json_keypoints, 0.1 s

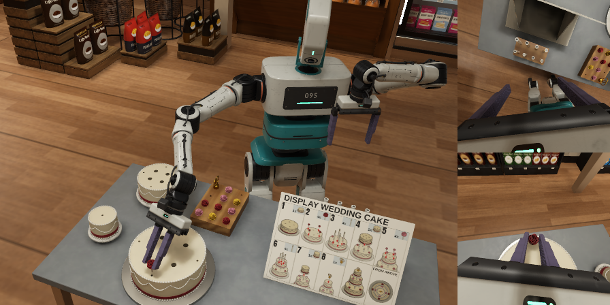R 675 -597 964, 45 -40 -79, -67 -74 0, 27. L 363 87 1167, 0 0 -100, 0 -100 0, 128. Base. Camera 1524 -502 1979, -80 12 -59, 11 99 4
{"right": {"points": [620.2, -548.1, 1059.4, 690.3, -579.0, 964.1, 658.7, -614.1, 963.9]}, "left": {"points": [363.0, 86.8, 1287.1, 363.1, 12.8, 1167.1, 363.1, 160.8, 1167.1]}, "base": [0.0, 0.0, 0.000]}

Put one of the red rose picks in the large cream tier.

{"right": {"points": [620.0, -550.0, 1051.7, 688.7, -583.4, 956.9, 661.1, -614.0, 956.6]}, "left": {"points": [362.6, 86.8, 1287.2, 362.6, 12.7, 1167.3, 362.6, 160.7, 1167.1]}, "base": [-0.1, 0.0, 0.000]}
